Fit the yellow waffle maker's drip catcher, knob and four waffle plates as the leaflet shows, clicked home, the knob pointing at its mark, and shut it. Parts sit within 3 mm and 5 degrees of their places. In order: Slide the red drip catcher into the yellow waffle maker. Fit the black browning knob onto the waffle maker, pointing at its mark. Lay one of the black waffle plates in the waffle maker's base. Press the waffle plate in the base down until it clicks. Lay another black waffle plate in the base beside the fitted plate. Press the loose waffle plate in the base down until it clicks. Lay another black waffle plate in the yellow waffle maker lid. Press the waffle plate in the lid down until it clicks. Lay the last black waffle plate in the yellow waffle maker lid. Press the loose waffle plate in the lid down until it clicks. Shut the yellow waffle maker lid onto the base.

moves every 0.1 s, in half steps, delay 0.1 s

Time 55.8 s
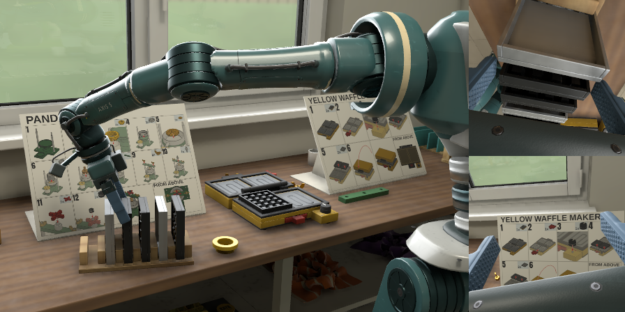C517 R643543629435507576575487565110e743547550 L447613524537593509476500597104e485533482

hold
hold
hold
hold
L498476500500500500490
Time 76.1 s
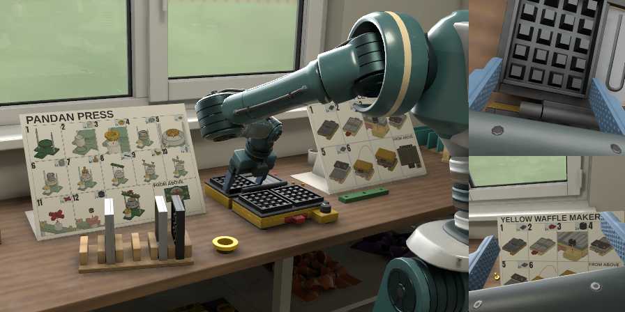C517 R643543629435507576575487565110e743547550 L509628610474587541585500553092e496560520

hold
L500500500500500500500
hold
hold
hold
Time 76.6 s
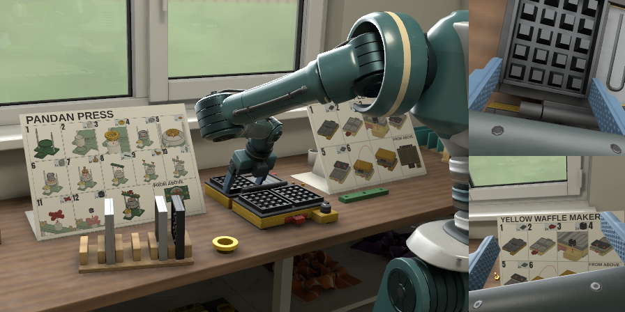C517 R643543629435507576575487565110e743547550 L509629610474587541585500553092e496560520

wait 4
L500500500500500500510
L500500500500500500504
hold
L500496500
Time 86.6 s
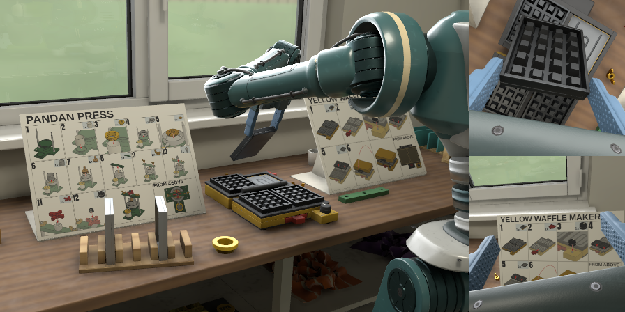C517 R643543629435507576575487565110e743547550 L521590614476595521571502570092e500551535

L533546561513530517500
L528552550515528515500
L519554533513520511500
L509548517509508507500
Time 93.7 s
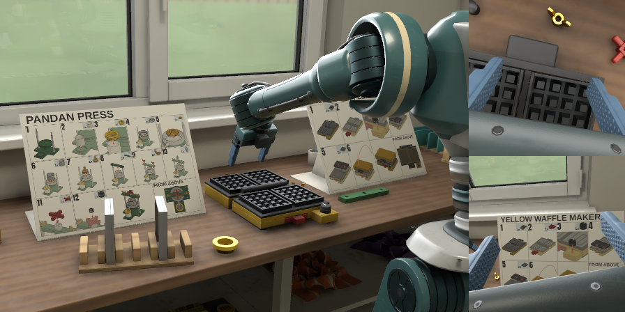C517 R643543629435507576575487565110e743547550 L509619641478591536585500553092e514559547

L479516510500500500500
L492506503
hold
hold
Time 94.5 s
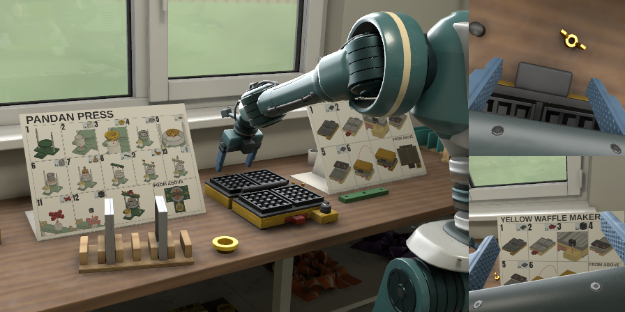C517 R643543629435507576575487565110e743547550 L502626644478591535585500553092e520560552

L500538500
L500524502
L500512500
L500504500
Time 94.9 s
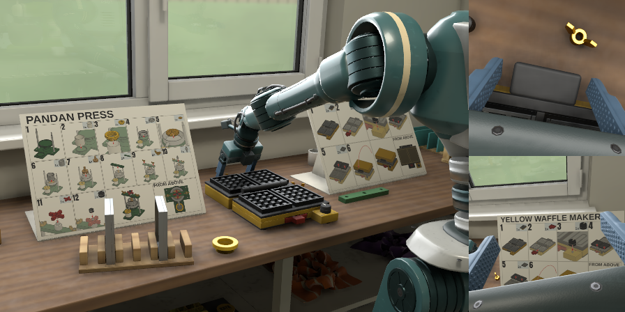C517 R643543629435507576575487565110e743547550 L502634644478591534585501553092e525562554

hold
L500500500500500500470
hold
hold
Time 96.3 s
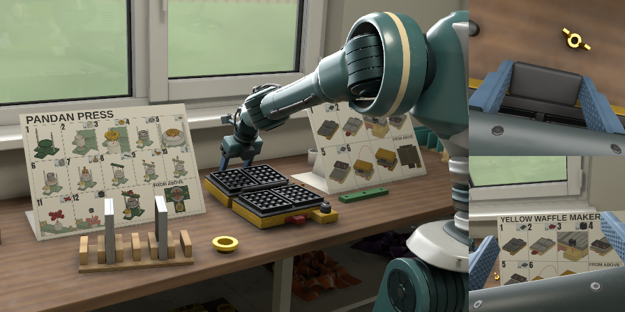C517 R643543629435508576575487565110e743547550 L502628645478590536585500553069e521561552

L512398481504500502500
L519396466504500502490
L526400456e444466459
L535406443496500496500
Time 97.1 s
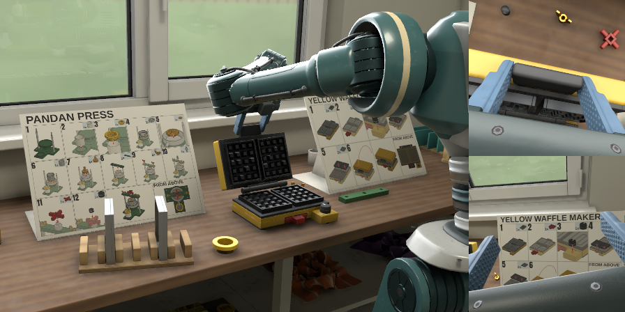C517 R643543629435507576575487565110e743547550 L514592626477590536585500553070e501551537

L558470405485500491500
L560486403485502491500
L560502403487502491500
L558518405487502491500
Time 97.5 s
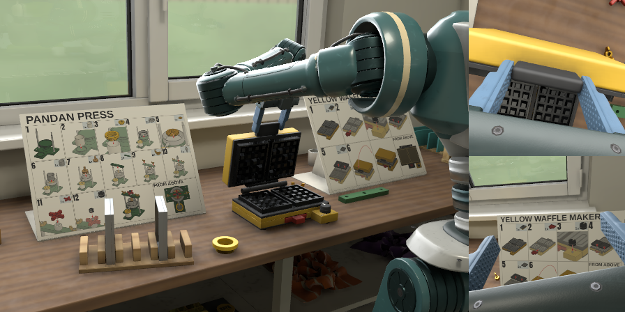C517 R643543629435507576575487565110e743547550 L526587606482594529585500553070e496549530

L556532407485500491500
L553550411485500489500
L551562417485502491500
L542572428485500491500
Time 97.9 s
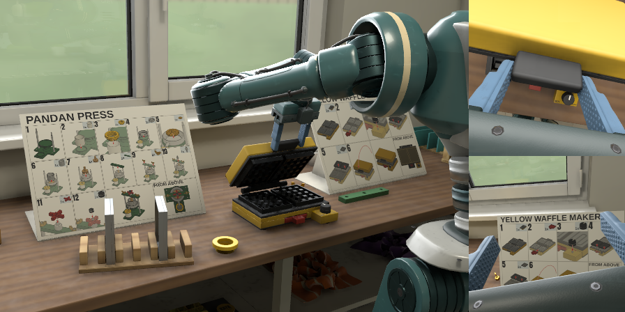C517 R643543629435507576575487565110e743547550 L538595588486597522585500553070e493552523

L533576441487502491500
L524574456489500493500
L518562470492500495500
L510552481494500495500
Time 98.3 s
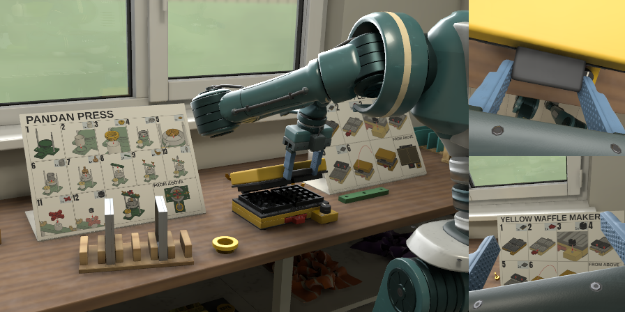C517 R643543629435507576575487565110e743547550 L545609577490598516585500553070e494558518

L505542488494500497500
L503532492
L502524496
L500520498
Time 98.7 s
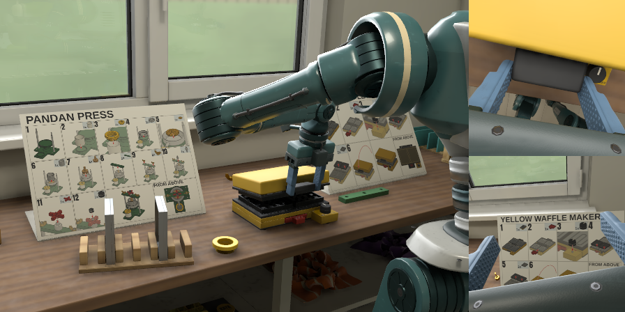C517 R643543629435507576575487565110e743547550 L546617574492599513585500553070e495561517

L500514498
L498510500
L498508500
L498508500
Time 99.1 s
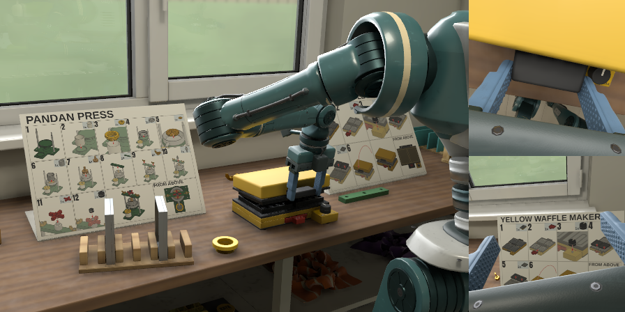C517 R643543629435507576575487565110e743547550 L547620573492599513585500553070e495562516

L498508500
L498508500
L498508500
L498506500
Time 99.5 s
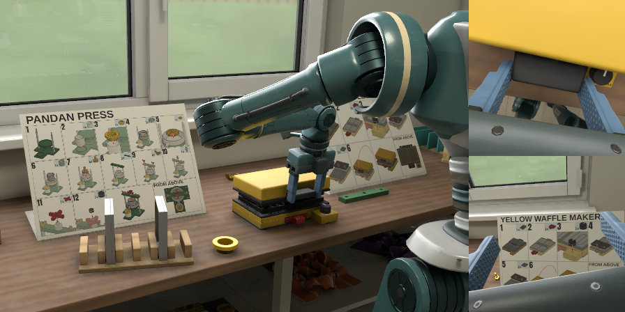C517 R643543629435507576575487565110e743547550 L547621573492599513585500553070e495563516

L498506502
L498506502
L498506502
hold
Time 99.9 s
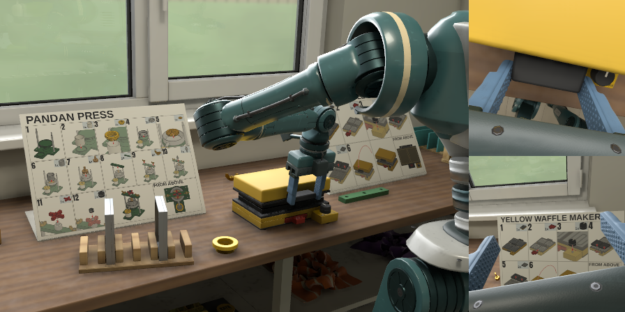C517 R643543629435507576575487565110e743547550 L547622573492599513585500553070e495563516

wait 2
L496502502
L496504502
L496506502
L496508502
L500500500500500500500
L498500502
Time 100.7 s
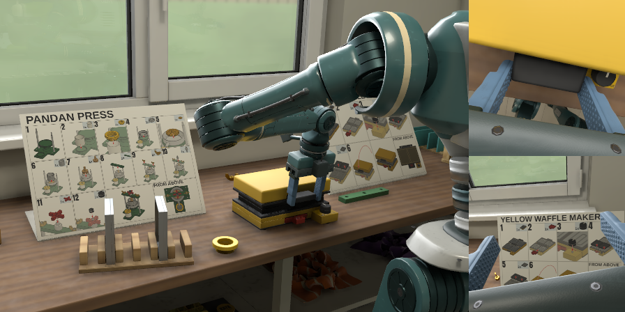C517 R643543629435507576575487565110e743547550 L547623573492599513585500553070e496563516

hold
hold
hold
hold
L498500502500500500514
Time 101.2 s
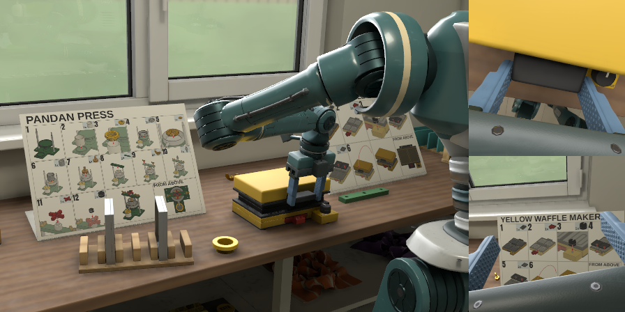C517 R643543629435507576575487565110e743547550 L547623573492599513585500553070e496563516

hold
hold
L498500502
L500500502500500498512
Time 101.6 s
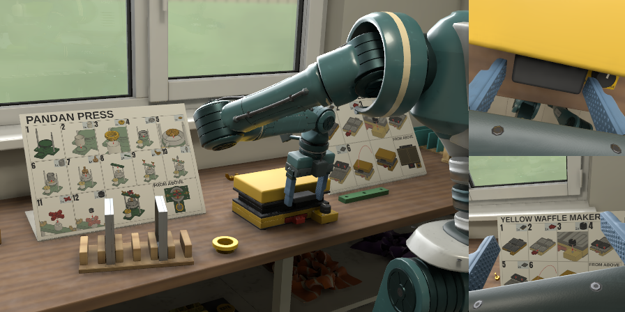C517 R643543629435507576575487565110e743547550 L547623573492599513585500553084e495563516

L502486498
L502468496
L502444496
L502426496
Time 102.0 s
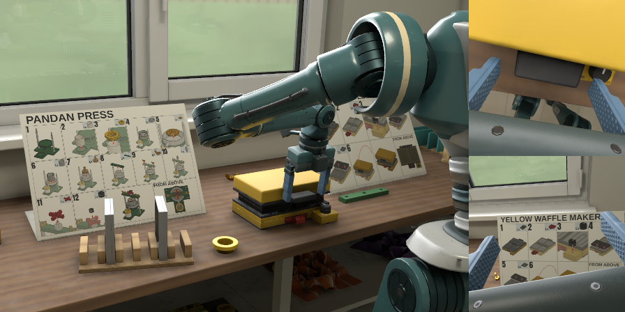C517 R643543629435507576575487565110e743547550 L547618573493599513585499553096e495562516

L502428498
L502444498
L500468500
hold
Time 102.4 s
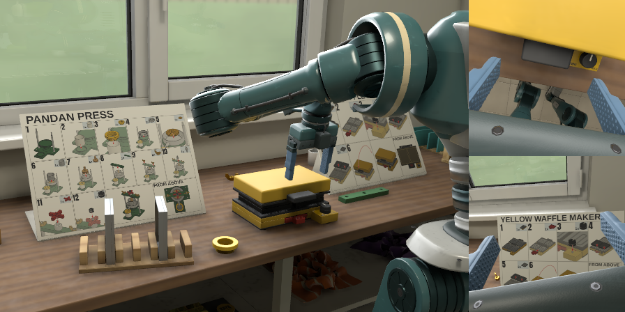C517 R643543629435507576575487565110e743547550 L547605572493599513585499553096e493557517

hold
hold
hold
hold
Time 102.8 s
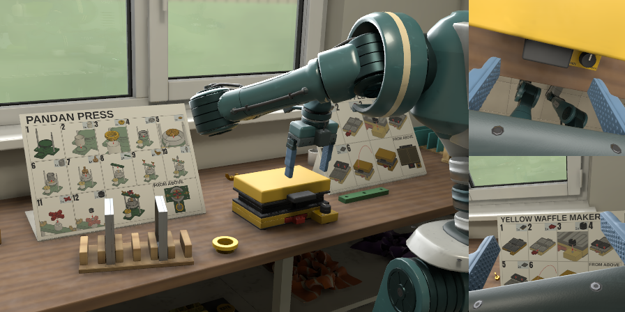C517 R643543629435507576575487565110e743547550 L547604572493599513585499553096e493557518

hold
hold
hold
hold
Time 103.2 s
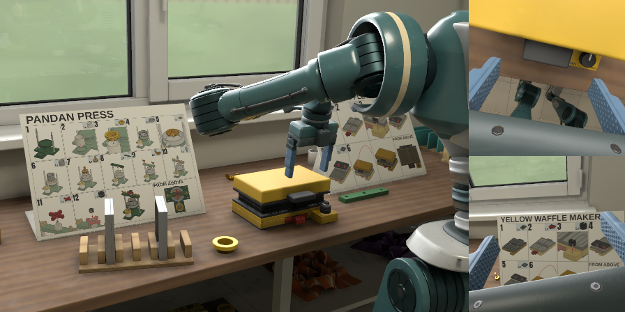C517 R643543629435507576575487565110e743547550 L547604572493599513585499553096e493557518

done
